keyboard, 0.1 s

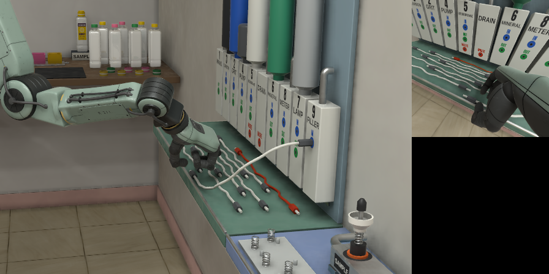R -24 515 1606, -14 91 39, 95 2 30, 13, tips 22 34 129, 23 79 131, 8 53 90, -13 48 80. Camera 552, 0 26 96, 100 -2 0

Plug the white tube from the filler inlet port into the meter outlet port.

> f3 i1 e1 x1
